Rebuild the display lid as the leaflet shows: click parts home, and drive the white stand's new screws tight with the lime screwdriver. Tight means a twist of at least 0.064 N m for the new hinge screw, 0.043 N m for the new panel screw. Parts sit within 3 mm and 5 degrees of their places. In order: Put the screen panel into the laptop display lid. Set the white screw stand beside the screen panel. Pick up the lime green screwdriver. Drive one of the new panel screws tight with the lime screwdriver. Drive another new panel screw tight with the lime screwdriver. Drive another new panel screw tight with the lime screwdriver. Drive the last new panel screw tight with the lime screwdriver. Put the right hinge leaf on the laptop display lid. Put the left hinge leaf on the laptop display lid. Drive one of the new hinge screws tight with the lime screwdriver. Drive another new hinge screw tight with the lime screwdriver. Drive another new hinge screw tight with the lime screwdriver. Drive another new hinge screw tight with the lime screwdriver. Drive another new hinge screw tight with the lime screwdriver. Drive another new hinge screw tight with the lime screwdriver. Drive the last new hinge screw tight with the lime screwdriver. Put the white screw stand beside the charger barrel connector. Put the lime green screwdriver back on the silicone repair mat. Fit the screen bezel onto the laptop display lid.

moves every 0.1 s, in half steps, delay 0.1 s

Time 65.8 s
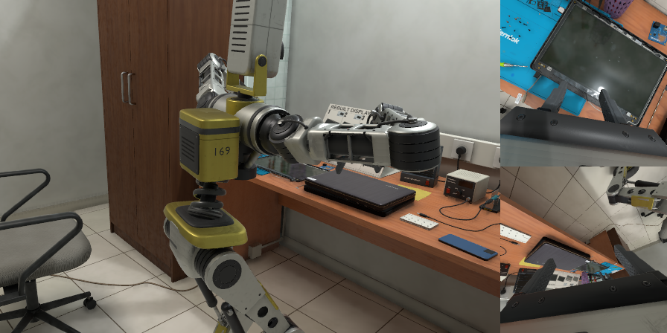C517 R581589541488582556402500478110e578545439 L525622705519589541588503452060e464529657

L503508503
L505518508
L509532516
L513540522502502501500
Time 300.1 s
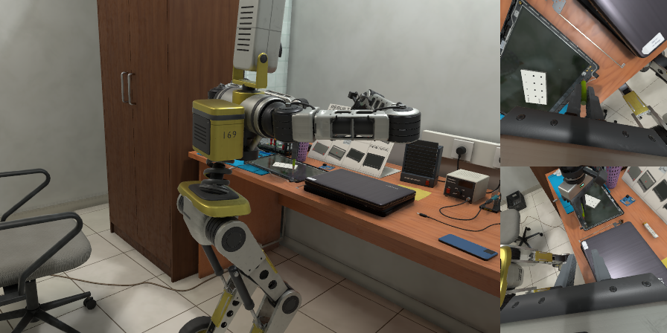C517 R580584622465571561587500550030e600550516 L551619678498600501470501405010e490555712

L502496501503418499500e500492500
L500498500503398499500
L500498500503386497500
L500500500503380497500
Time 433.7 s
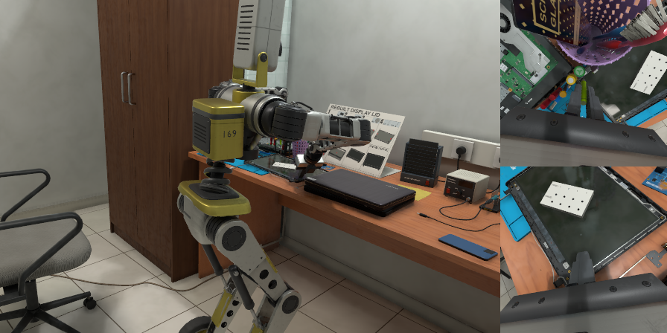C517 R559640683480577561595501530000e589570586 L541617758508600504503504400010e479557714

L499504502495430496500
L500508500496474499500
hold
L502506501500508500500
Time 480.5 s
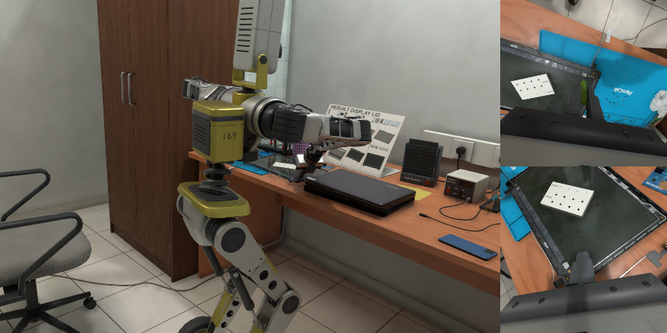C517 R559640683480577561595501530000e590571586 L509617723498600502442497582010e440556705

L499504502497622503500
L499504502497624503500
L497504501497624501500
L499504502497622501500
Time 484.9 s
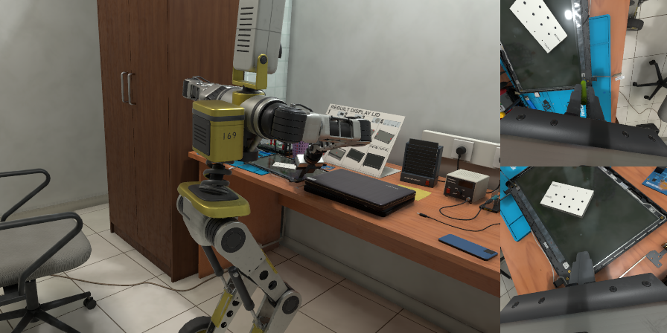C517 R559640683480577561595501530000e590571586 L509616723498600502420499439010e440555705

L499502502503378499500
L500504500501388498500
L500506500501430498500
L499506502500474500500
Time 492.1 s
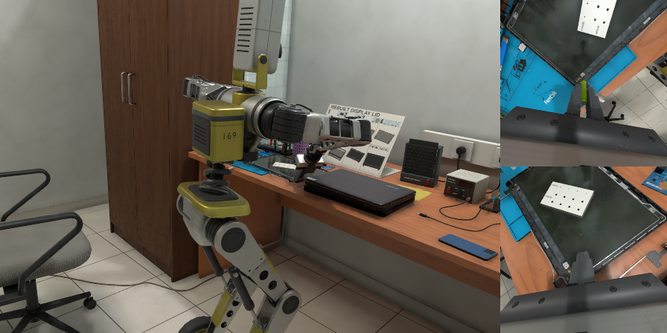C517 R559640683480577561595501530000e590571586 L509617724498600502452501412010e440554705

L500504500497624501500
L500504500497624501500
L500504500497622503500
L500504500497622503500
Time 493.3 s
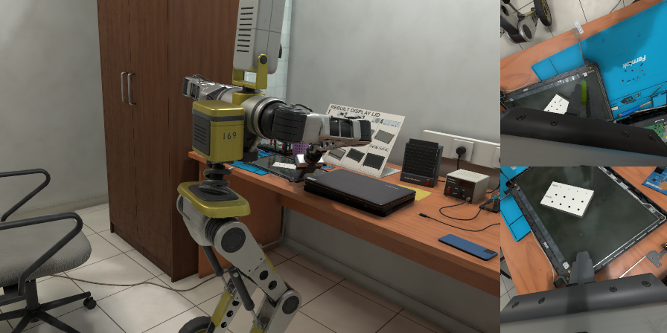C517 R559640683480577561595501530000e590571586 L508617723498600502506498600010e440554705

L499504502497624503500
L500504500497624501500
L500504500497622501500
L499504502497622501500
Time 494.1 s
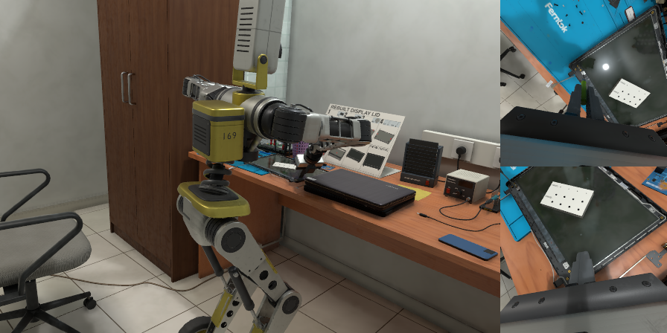C517 R559640683480577561595501530000e590571586 L509618724498600502596502471010e440554705

L502504501497622503500
L502504501497614503500
L500504500497574501500
hold
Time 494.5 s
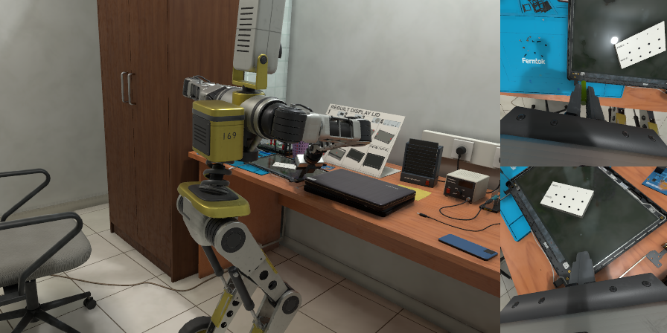C517 R559640683480577561595501530000e590571586 L509618724498600502544502410010e441554705

L500504500500506500500
hold
hold
L500500500
L500494500500492500500
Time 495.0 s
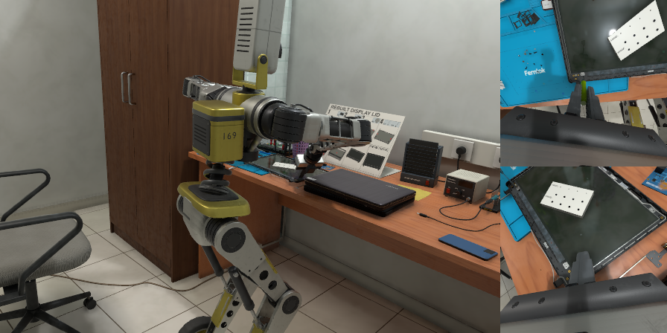C517 R559640683480577561595501530000e590571586 L509618724498600502539502408010e440554705

L500494500501450498500
L500498500503406499500
L499500502503386499500
L499500502503380499500
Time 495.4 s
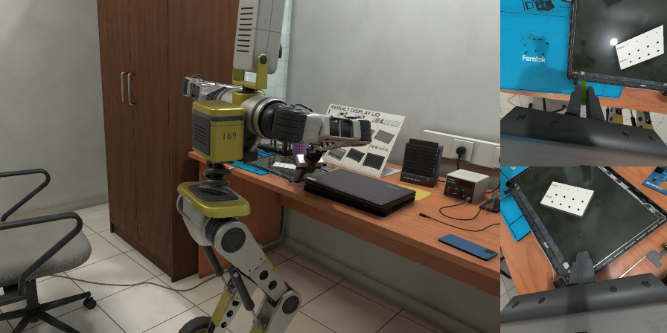C517 R559640683480577561595501530000e590571586 L509617724498600502576503435010e440554705

L500500500503380497500
L500500500503380497500e497506501
L500500500503380499500
L500500500503378499500
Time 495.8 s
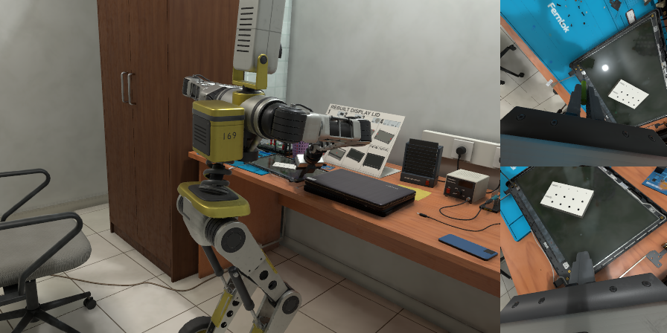C517 R559640683480577561595501530000e590571586 L509617724498600502598502519010e440555705

L500502500503378497500
L500500500503380497500
L501500498503380497500
L500500500503380497500
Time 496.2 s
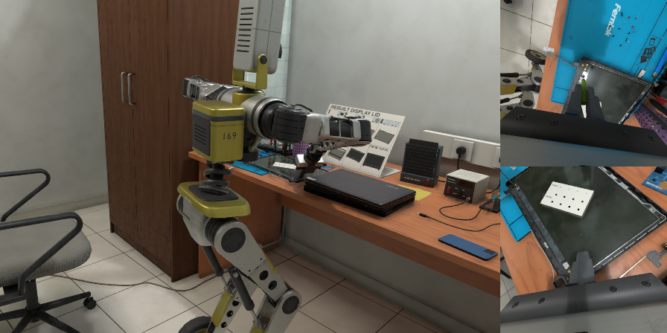C517 R559640683480577561595501530000e590571586 L508617724498600502546499589010e440554705

L500500500503380499500
L500500500501380498500
L503502499503380497500
L502502501503378499500
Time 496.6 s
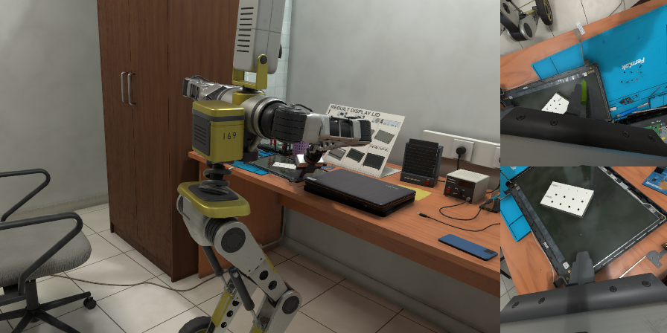C517 R559640683480577561595501530000e590571586 L509617723498600502459498591010e440554705

L500500500503378499500
L500500500503380499500
L502500501503380497500
L502500501503380497500
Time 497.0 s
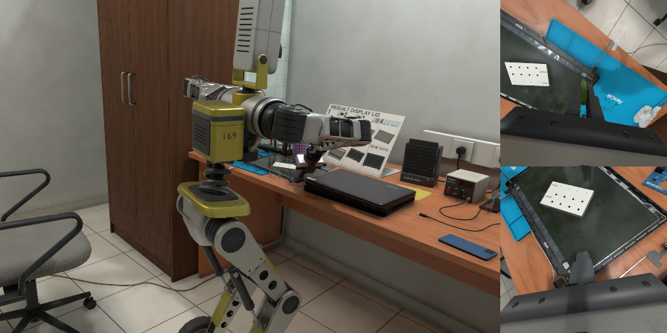C517 R559640683480577561595501530000e590571586 L509617723498600502403497525010e440554705

L500500500503380499500
L500500500503380499500
L502500501503378499500
L501500503503378497500
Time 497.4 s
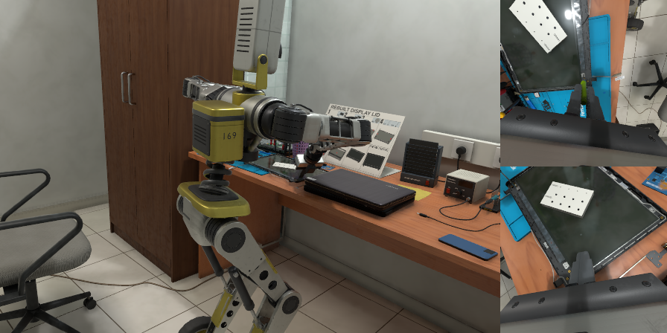C517 R559640683480577561595501530000e590571586 L509617723498600502420499440010e440555705

L499502502503380497500
L499502502501388498500
L500506500501430498500
L500508500500474500500
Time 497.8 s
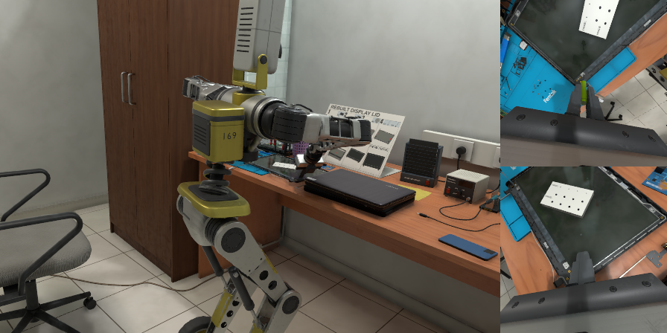C517 R559640683480577561595501530000e590571586 L509617724498600502491501400010e440555705

L500506500
L500504500500508500500
L500504500500550500500
L500504500497596501500
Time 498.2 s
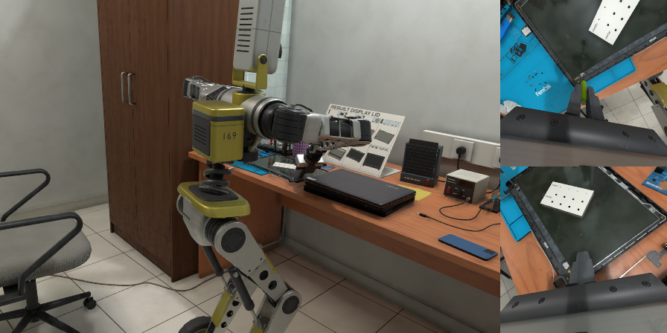C517 R559640683480577561595501530000e590571586 L509618724498600502490502401010e440554705

L500504500497618503500
L500504500497622503500
L500504500497622503500
L500504500497624501500
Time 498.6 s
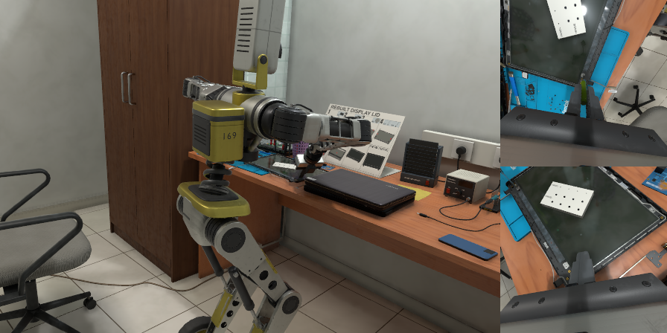C517 R559640683480577561595501530000e590571586 L509618723498600502419499442010e441555705

L500504500497624501500
L500504500497622501500
L500504500497622503500
L500504500497624501500
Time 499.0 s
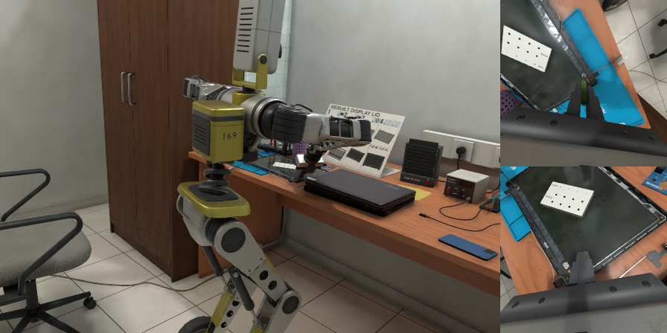C517 R559640683480577561595501530000e590571586 L509618723498600502404498527010e440555705

L498504499497624501500
L498504499497624503500
L499504502497624503500
L499504502497622503500
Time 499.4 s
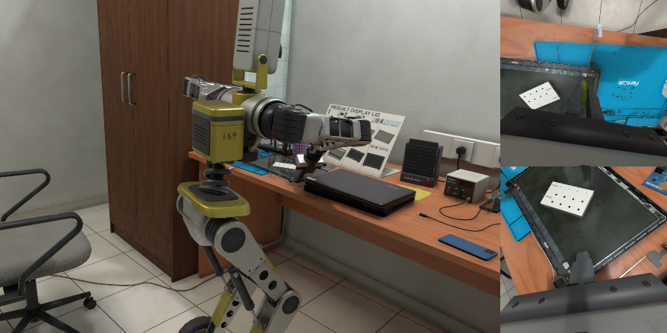C517 R559640683480577561595501530000e590571586 L509618723498600502462497593010e440554705

L500504500497622503500
L500504500497622503500
L499504502497622503500
L499504502497622501500
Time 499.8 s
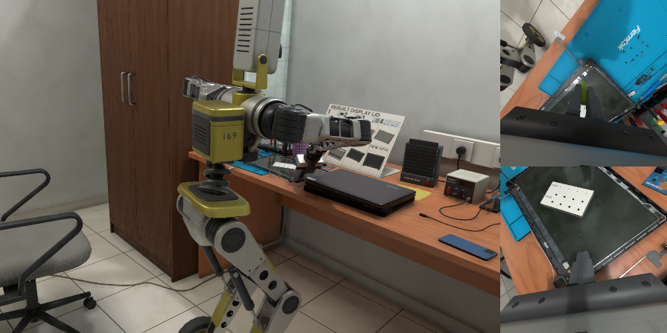C517 R559640683480577561595501530000e590571586 L509618724498600502549499587010e440554705

L499504502497622501500
L500504500497622503500
L500504500497622503500
L499504502497622503500
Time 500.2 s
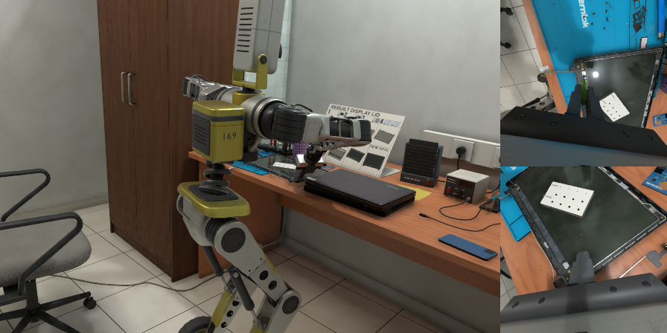C517 R559640683480577561595501530000e590571586 L509618724498600502599502515010e440554705

L499506502497620503500
L502506501497620503500
L502504501497622503500
L502504501497614501500
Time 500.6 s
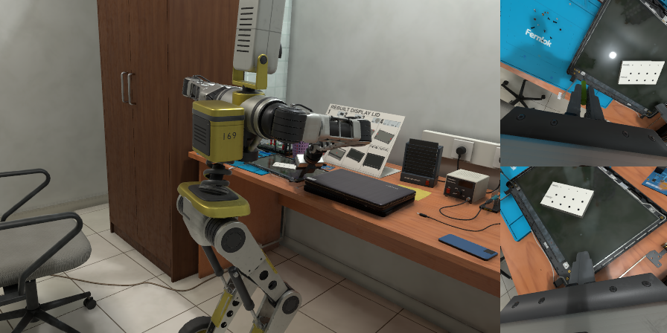C517 R559640683480577561595501530000e590571586 L509618724498600502574503432010e441555705

L500504500500572500500
L500506500500526500500
hold
hold
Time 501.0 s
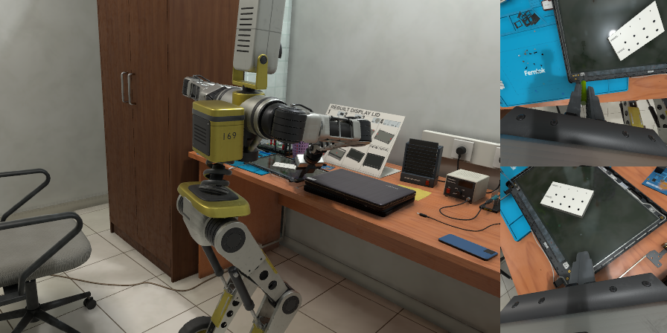C517 R559640683480577561595501530000e590571586 L509618724498600502539503408010e440554705

L500500500500490500500
L500494500500474500500
L499494502500446500500
L501496503503418499500
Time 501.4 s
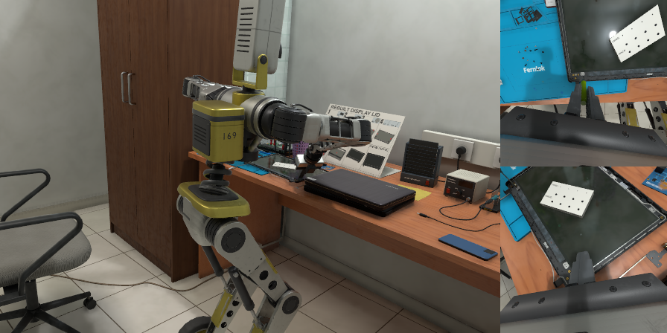C517 R559640683480577561595501530000e590571586 L509617724498600502551503414010e440554705

L500500500503396499500
L500500500503386497500
L500500500503380497500
L500500500503380497500
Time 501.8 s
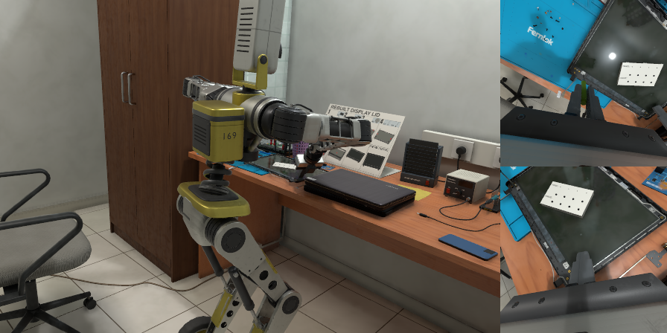C517 R559640683480577561595501530000e590571586 L509617724498600502597503475010e440554705

L500500500503380499500
L500500500501380498500
L500500500501380496500
L500500500503378497500
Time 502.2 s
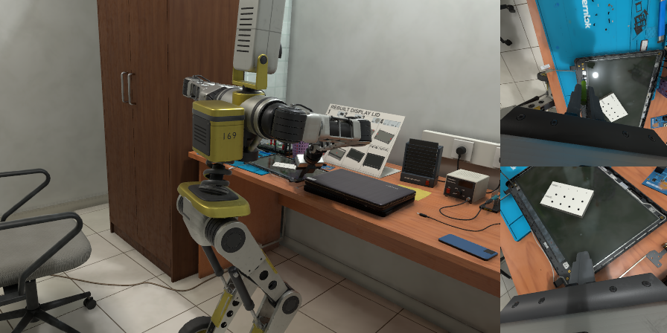C517 R559640683480577561595501530000e590571586 L509617724498600501580501560010e440553705

L500502500503378499500
L500504500503388499500
L500506500503430499500
L500506500
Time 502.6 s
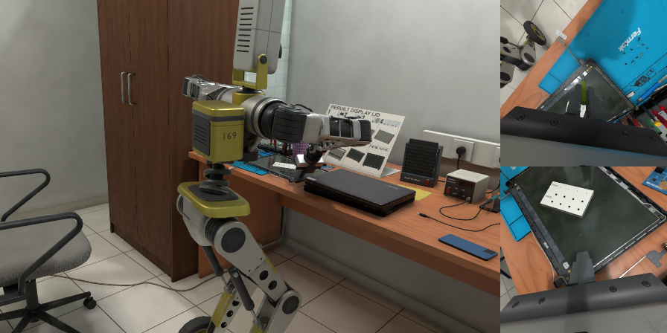C517 R559640683480577561595501530000e590571586 L508617723498600502510499600010e440553705

L500506500500496500500
L500504500500508500500
L500506500497550501500
L499506502497596503500
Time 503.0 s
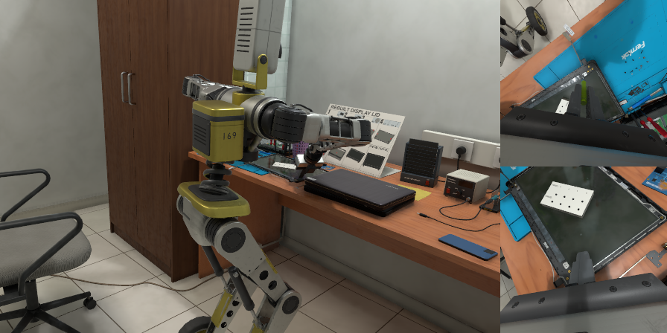C517 R559640683480577561595501530000e590571586 L509618723498600502511498599010e440553705

L499506502497618503500
L500506500497622503500
L500506500497622503500
L500506500497624503500
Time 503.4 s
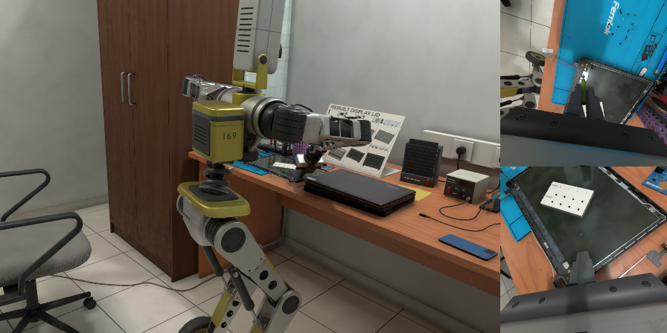C517 R559640683480577561595501530000e590571586 L509618724498600502582501558010e440554705

L499506502497624503500
L499504502497624503500
L499506502497622503500
L502506501497622503500
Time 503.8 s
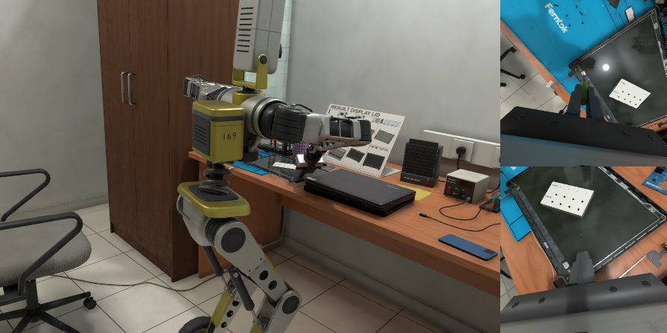C517 R559640683480577561595501530000e590571586 L509618724498600502596503471010e440554705

L502506501497624503500
L500506500497616501500
L500506500497572501500
hold
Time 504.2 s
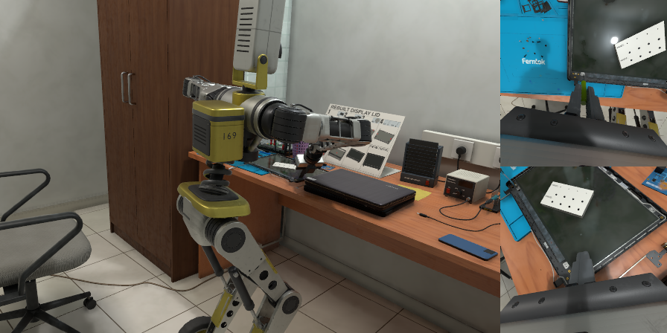C517 R559640683480577561595501530000e590571586 L509618724498600502543503410010e440554705

L500506500500506500500
hold
hold
hold
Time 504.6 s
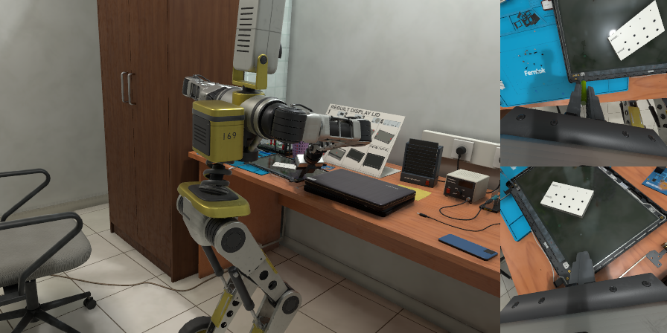C517 R559640683480577561595501530000e590571586 L509618724498600502539503408010e440553705

L500498500500490500500
L502492501500480500500
L501492503500484500500
hold
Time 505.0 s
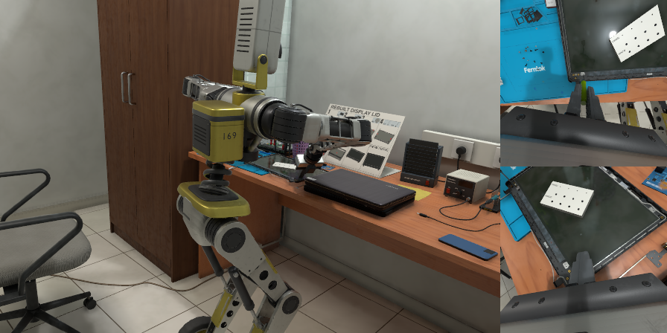C517 R559640683480577561595501530000e590571586 L509617724498600502546503411010e440554705

L500498500
hold
L500500500
hold
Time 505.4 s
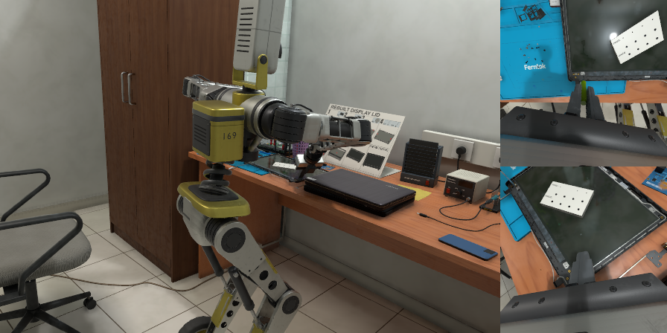C517 R559640683480577561595501530000e590571586 L509616724498600502547503412010e440553705

L502496501500498500500
R502502501 L504488499500496500500
R502496501 L511482498500484500500
R502490501 L525478496500466500500
R500478500 L541480493501442498500e539572516
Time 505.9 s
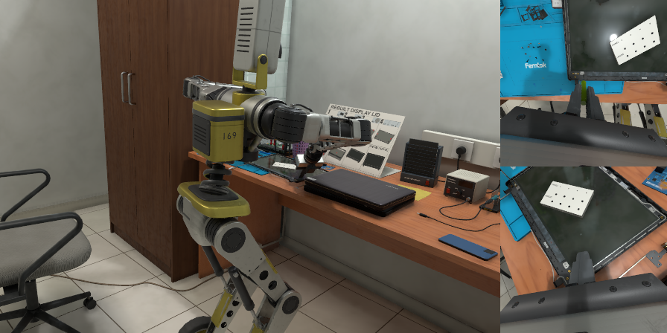C517 R559640683480577560595501530000e590570586 L510613723498600502555503417010e442559706

R500468500 L557484491503418499500e562582518
R500458500 L569492487503402499500e577578517
R500452500 L576500485503392499500e584554516
R500450494 L578502486503388499500e576520515
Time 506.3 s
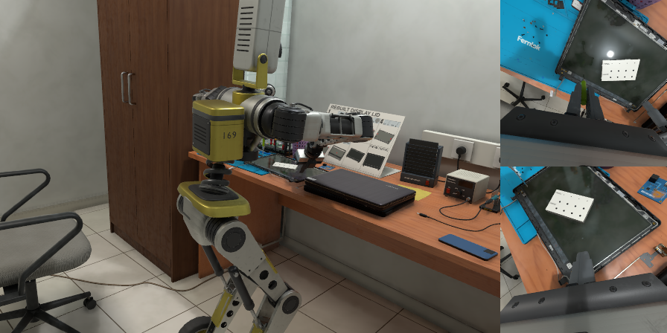C517 R559632683480577560595501530000e591565585 L523611721498600501594502465010e458574710

R505450485 L579500486503388497500e576500513
R508458473 L578502486503388497500e573494510
R509464463 L578502486503388497500e568494506
R513472454 L578502486503388497500e571492503
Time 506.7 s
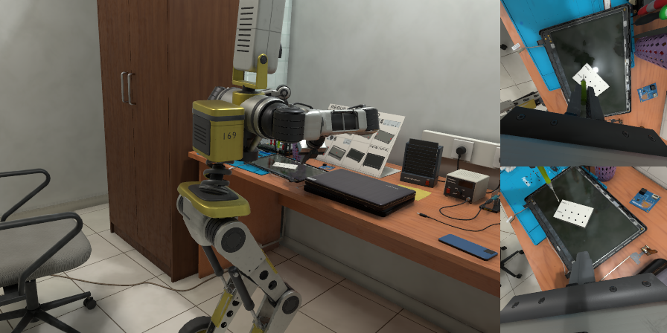C517 R560622679480577560595501530000e595558580 L540611718497600501589502546010e474574712

R515476448 L578502486503388497500e573490499
R515478446 L578500486503388497500e573496492
R516478444 L578500486503386497500e572490490
R516480444 L578502486503386497500
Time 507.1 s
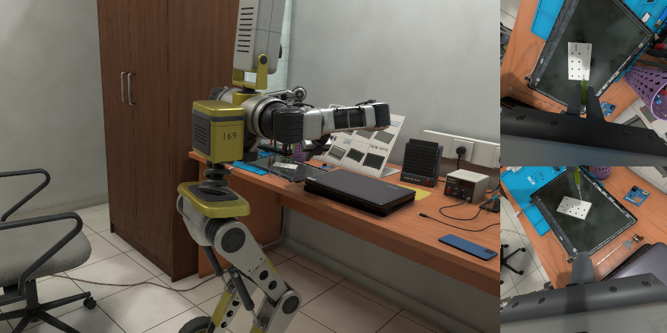C517 R564616666480577561595501530000e600553568 L559611714497600501514499599010e490572711

R515478446 L577502487503388497500
R515478446 L578502486503388497500
R515478446 L578502486503388497500
R515478446 L573504486503394497500
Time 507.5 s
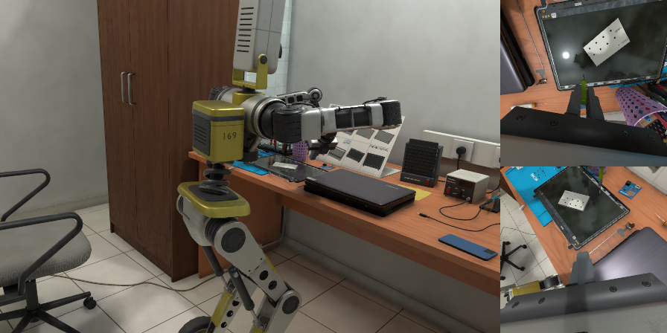C517 R567612655480577560595501530000e603550556 L574611712498600501444498583010e507572705

R513478445 L565508490503404499500
R512480449 L552512491503424499500
R512484455 L537516492503446499500
R510488467e498486463 L520514497503468499500
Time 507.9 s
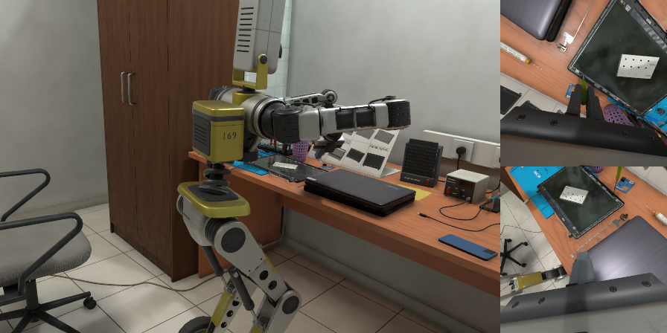C517 R570607644480577561595501530000e604548543 L587614709498600501406497533010e519572698

R505492481e499492480 L509512499501486498500
R502496490e500498489 L502508501
L500504500
hold
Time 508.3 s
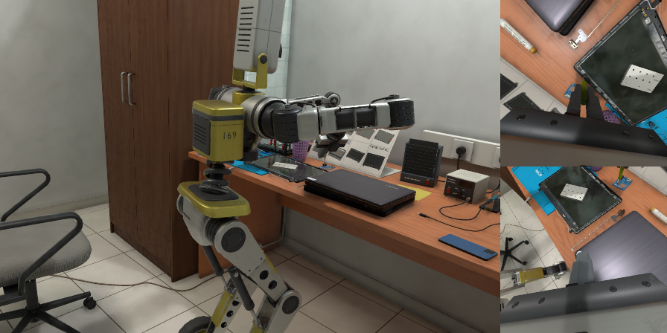C517 R571606640480577560595501530000e604547540 L589616709498600502403498523010e519572697

hold
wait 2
L500508500500502500500
L500516500500504500500
L498518499
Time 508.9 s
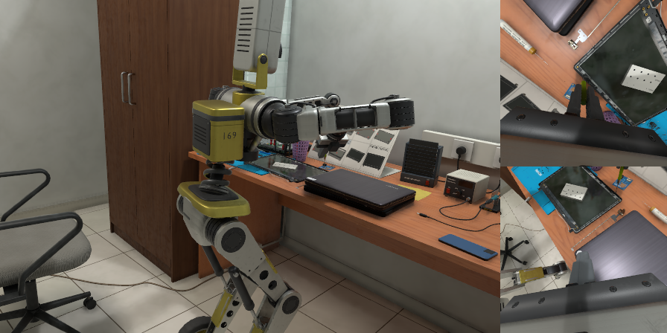C517 R571606640480577560595501530000e604547540 L589617709498600502403498524010e519573697

L498512499
L500508500
L500508500
L500506500
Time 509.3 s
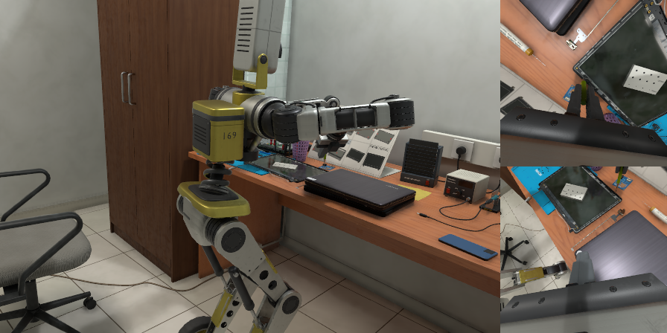C517 R571606640480577560595501530000e604547540 L589619709498600502403498525010e519574697

L500506500499508502500
R502500501 L500506500499548502500
L500506500497588501500
L500506500497608503500
